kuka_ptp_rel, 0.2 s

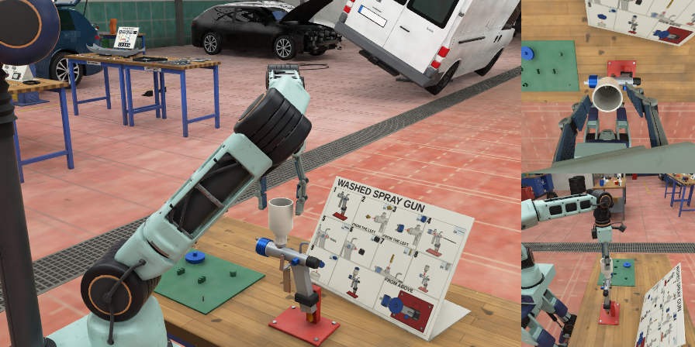R joints 62 44 96 96 -43 89 -159, 472 -8 298, 0 1 -100, 26 -96 -1, 77. Torso joints 387. Base. Camera -471 -679 743, 75 58 -31, 61 -79 0

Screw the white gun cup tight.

PTP_REL {A1 -0.17, A2 -0.02, A3 -0.11, A4 -0.12, A5 -0.08, A6 0.10, A7 -0.17}
GRIP(36.9)
